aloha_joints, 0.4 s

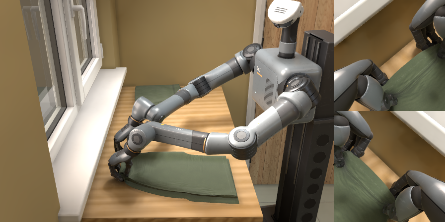R joints 57 18 -50 65 33 -68 51, 716 -14 24, -9 6 -99, 100 4 -9, 2, tips 17 38 123, 24 56 125, 6 57 125, -13 50 121. L joints 58 33 -52 66 55 -56 23, 742 125 24, -8 -5 -100, -95 30 6, 2, tips 17 -34 124, 24 -53 126, 6 -51 125, -13 -47 121. Torso joints 593. Base. Camera 754 1295 880, -15 -88 -45, -98 17 -2
[1.009, 0.583, -0.910, 1.150, 0.965, -0.984, 0.410, 0.03, 0.017, -0.034, 0.124, 0.024, -0.053, 0.126, 0.006, -0.051, 0.125, -0.013, -0.047, 0.121, 1.003, 0.312, -0.881, 1.136, 0.576, -1.189, 0.887, 0.02, 0.017, 0.038, 0.123, 0.024, 0.056, 0.125, 0.006, 0.057, 0.125, -0.013, 0.050, 0.121, 0.593, 0.000, 0.000, 0.000]

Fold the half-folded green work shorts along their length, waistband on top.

[0.987, 0.634, -0.889, 1.250, 0.946, -1.009, 0.448, 0.00, 0.022, -0.072, 0.105, 0.022, -0.029, 0.113, 0.006, -0.038, 0.118, -0.013, -0.047, 0.121, 0.992, 0.361, -0.893, 1.239, 0.563, -1.220, 0.930, 0.00, 0.022, 0.073, 0.104, 0.022, 0.036, 0.115, 0.006, 0.044, 0.119, -0.013, 0.049, 0.121, 0.593, 0.000, 0.000, 0.000]
